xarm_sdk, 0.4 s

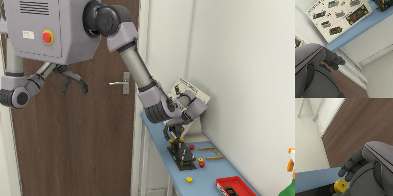R 375 -373 866, 0 0 -100, 12 99 0, 30, tips 15 24 124, 22 69 125, 5 69 125, -11 40 66, -27 37 59. L 320 189 1019, 0 0 -100, -70 72 0, 96, tips 15 12 123, 26 -105 124, 5 -106 125, -16 -106 122, -40 -102 103. Base. Camera -721 -684 1484, 87 37 -34, 41 -91 6
right.set_servo_cartesian([374.7, -373.4, 865.6, 179.9, 0.1, 172.9])
right.set_gripper_position(268)
right.move_thumb(15.3, 24.2, 124.2)
right.move_index(22.5, 69.4, 125.3)
right.move_middle(5.0, 69.5, 125.4)
right.move_ring(-11.3, 40.3, 66.0)
right.move_little(-27.0, 37.4, 59.3)
left.set_servo_cartesian([319.7, 189.4, 1018.5, -179.9, -0.2, -135.8])
left.set_gripper_position(850)
left.move_thumb(15.0, 12.0, 123.1)
left.move_index(25.9, -105.4, 124.4)
left.move_middle(5.0, -106.2, 125.3)
left.move_ring(-16.1, -106.4, 121.7)
left.move_little(-39.7, -102.0, 103.2)
base.move(0.0, 0.0, 0.0)

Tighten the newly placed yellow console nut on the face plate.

right.set_servo_cartesian([375.7, -373.3, 865.7, 179.9, 0.0, 172.4])
right.set_gripper_position(193)
right.move_thumb(15.3, 28.2, 124.2)
right.move_index(22.5, 64.4, 125.3)
right.move_middle(5.0, 64.3, 125.4)
right.move_ring(-11.5, 40.2, 65.4)
right.move_little(-27.3, 37.4, 59.4)
left.set_servo_cartesian([319.9, 189.5, 1018.6, -179.9, -0.2, -135.8])
base.move(0.0, -0.1, 0.0)
